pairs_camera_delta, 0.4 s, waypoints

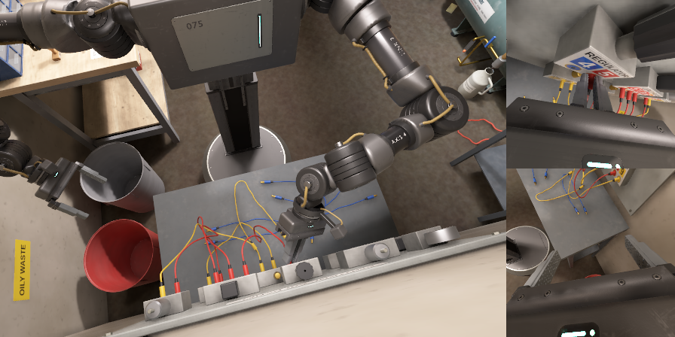R -452 79 829, 70 51 51, -10 77 -63, 110. L 89 213 706, -23 90 38, -83 2 -56, 10. Base. Camera 1078, -4 -33 -94

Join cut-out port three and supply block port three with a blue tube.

R: position x=+0 y=-1 z=+0 rotation rx=+0.3 ry=+0.4 rz=+0.1 | L: position x=+4 y=-18 z=-2 rotation rx=-0.1 ry=+0.1 rz=-0.1 grip=+15 | base forward=+0 left=+0 turn_left=+0.0
